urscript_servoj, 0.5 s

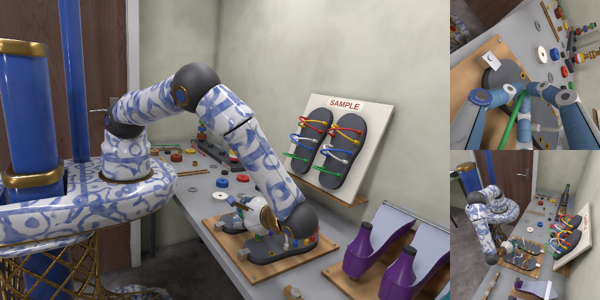R joints 77 63 21 82 15 89 -90, 324 -259 72, 10 88 -47, 89 14 44, 6, tips 0 -12 147, 9 5 147, -10 4 146. Torso joints 533. Base. Camera -59 -765 451, 50 82 -29, 86 -49 9
servoj([1.3397, 1.0947, 0.3587, 1.4388, 0.2673, 1.5572, -1.5627])
rq_move(244)
set_thumb([0.000, -0.012, 0.147])
set_index([0.009, 0.005, 0.147])
set_middle([-0.010, 0.004, 0.146])
set_torso([0.533])
set_base([0.000, 0.000, 0.0000])

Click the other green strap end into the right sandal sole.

servoj([1.3360, 1.0868, 0.3530, 1.4375, 0.2359, 1.5647, -1.5809])
rq_move(250)
set_thumb([0.000, -0.009, 0.146])
set_middle([-0.006, 0.006, 0.146])
set_base([0.000, 0.000, -0.0001])
